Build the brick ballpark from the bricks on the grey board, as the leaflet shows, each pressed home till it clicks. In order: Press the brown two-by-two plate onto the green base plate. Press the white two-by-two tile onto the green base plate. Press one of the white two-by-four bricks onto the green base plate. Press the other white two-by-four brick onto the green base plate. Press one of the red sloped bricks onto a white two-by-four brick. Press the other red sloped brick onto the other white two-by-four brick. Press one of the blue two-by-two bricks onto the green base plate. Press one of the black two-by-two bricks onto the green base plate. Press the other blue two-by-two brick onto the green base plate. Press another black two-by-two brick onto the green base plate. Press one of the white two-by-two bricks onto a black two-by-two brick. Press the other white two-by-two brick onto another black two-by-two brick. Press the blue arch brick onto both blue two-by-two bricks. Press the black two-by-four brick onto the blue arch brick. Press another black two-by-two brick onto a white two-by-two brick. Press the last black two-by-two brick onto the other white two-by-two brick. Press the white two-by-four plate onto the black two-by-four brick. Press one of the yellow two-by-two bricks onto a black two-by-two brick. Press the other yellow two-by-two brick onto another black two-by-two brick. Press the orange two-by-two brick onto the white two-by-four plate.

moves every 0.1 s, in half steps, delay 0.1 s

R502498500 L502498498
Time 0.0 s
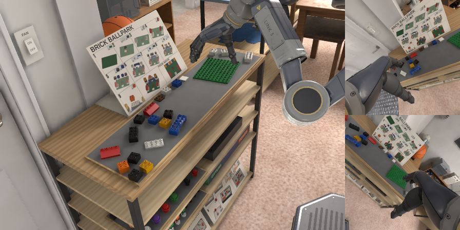C537 R579626539500600500409500542096t515488623i521606624m504606625r487607622l472604602e657612572 L516613467500600500591500458096t515512623i521394624m504394625r487393622l472396602e559609396

L505498474500494500500
L506500437500486500500
L509500412500482500500
L512498405500482500500
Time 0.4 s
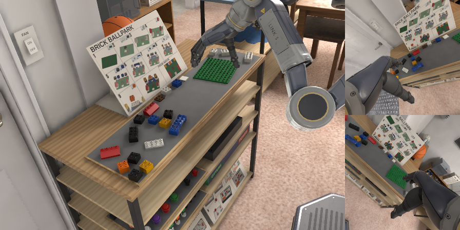C537 R579626539500600500409500542096t515488623i521606624m504606625r487607622l472604602e657612572 L517614459500600500593500464096t515512623i521394624m504394625r487393622l472396602e560611392

L515498411500480500500e528514451
L516498415500480500500
R502500500 L517500418500480498500
L519500422500480500500e532508458
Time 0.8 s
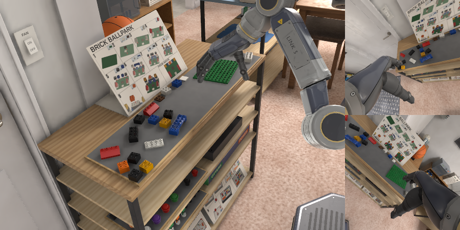C537 R579626539500600500409500542096t515488623i521606624m504606625r487607622l472604602e657612572 L520613439500600501598501479096t515512623i521394624m504394625r487393622l472396602e567615381

L522500423498480500500e532494444
L522498423498482500500e536480433
L522498425500482498500e540472430
L523498429500480498500e542470433
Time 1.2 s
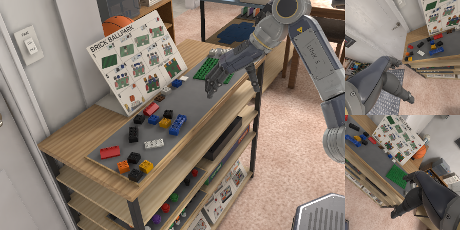C537 R579626539500600500409500542096t515488623i521606624m504606625r487607622l472604602e657612572 L524613422499600500600501493096t515512623i521394624m504394625r487393622l472396602e575614369

L524498433500480500500e545468437
L522498434500480500500e550466440
L522498434500480500500e555462443
L521498436500482500500e553466453
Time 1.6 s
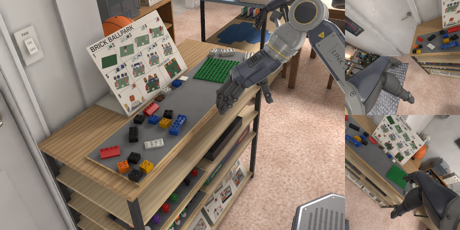C537 R579626539500600500409500542096t515488623i521606624m504606625r487607622l472604602e657613572 L528614407500600500600500509096t515512623i521394624m504394625r487393622l472396602e586608355

L514500454500486500500e535484474
L508500480
hold
hold
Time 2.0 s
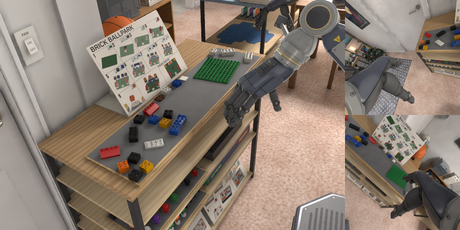C537 R579626539500600500409500542096t515488623i521606624m504606625r487607622l472604602e657613572 L531614399499600500599501517096t515512623i521394624m504394625r487393622l472396602e594604348

hold
hold
hold
L506496499
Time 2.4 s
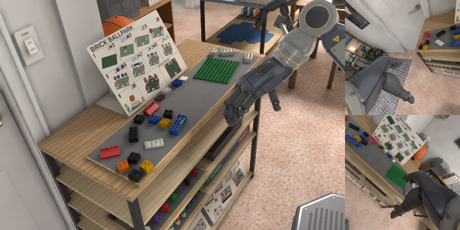C537 R579626539500600500409500542096t515488623i521606624m504606625r487607622l472604602e657612572 L530614400500600500599500517096t515512623i521394624m504394625r487393622l472396602e594604348

hold
hold
hold
B502502501
B508507502
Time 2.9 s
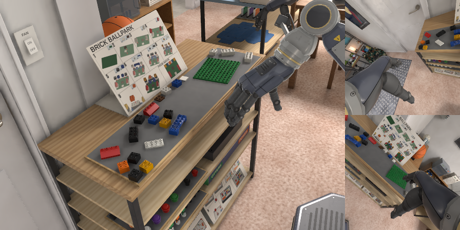C537 R579626539500600500409500542096t515488623i521606624m504606625r487607622l472604602e657612572 L531613400500600500599500517096t515512623i521394624m504394625r487393622l472396602e594604348

B516514504
B523521507
B530527510
B536533511
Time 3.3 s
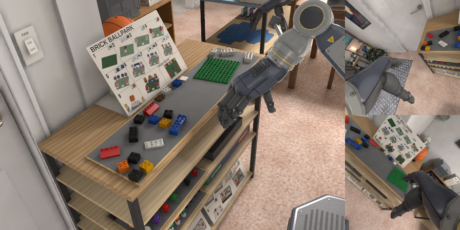C537 R571626536500600499409500541096t515488623i521606624m504606625r487607622l472604602e647613569 L525613396499600500598501518096t515512623i521394624m504394625r487393622l472396602e587604345

B541538512
B545541514
B548543515
B549545515
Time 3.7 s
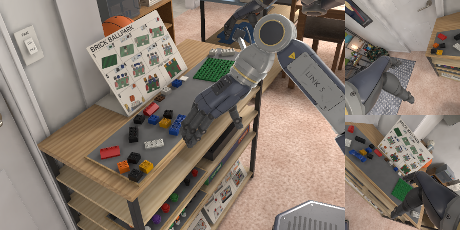C537 R544626525500600500407500537096t515488623i521606624m504606625r487607622l472604602e620613561 L503613383499600500598501522096t515512623i521394624m504394625r487393622l472396602e569604335

B549545515
B548544515
B546541514
B542538513
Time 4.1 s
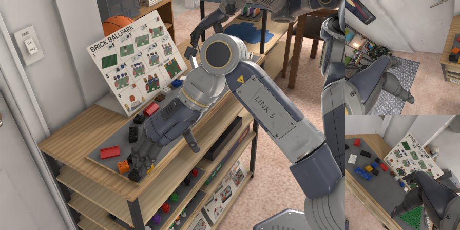C537 R513626510500600500405500533096t515488623i521606624m504606625r487607622l472604602e588612550 L478614366500600500597500526096t515512623i521394624m504394625r487393622l472396602e547604321

B537534511
B532529510
B525523508
B518516505
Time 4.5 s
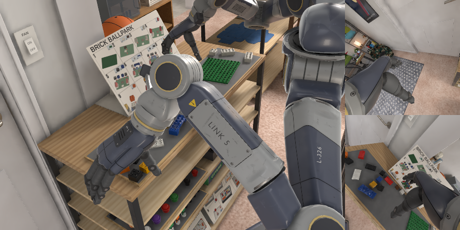C537 R490626497501600500404501529096t515488623i521606624m504606625r487607622l472604602e563612540 L460614353500600500596500529096t515512623i521394624m504394625r487393622l472396602e530604310

B510509503
hold
hold
hold
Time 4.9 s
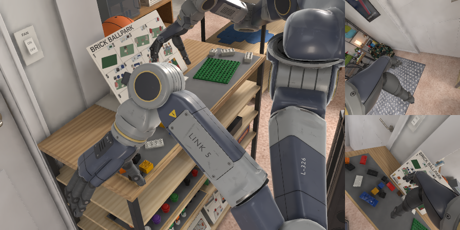C537 R482626493501600500404501528096t515488623i521606624m504606625r487607622l472604602e555613537 L454614348500600500595500531096t515512623i521394624m504394625r487393622l472396602e525604307

hold
hold
hold
hold
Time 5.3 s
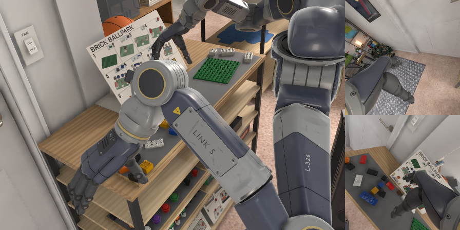C537 R483626494500600500404500528096t515488623i521606624m504606625r487607622l472604602e555612537 L455613349499600500595501530096t515512623i521394624m504394625r487393622l472396602e525604307

hold
hold
hold
hold
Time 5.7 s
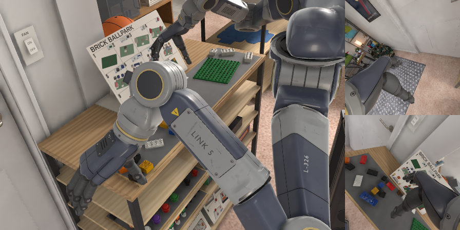C537 R483626493500600500404500528096t515488623i521606624m504606625r487607622l472604602e555612537 L455613349499600500595500530096t515512623i521394624m504394625r487393622l472396602e525604307

Ri501500500r500495501
Rm501500500r500472499l501485506
Ri502500500m502500500r501440477l505454502
Rr502442452l507437477
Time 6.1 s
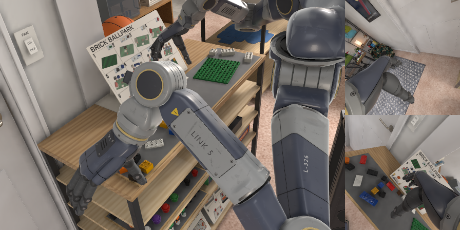C537 R483626493500600500404500528096t515488623i522605624m505606625r487586622l473594607e555612537 L455613349500600500595500530096t515512623i521394624m504394625r487393622l472396602e525604307

Rr505468448l506454454
Rr502494469l504483458
Rr500500490l501499481
Rr500500498l500502495
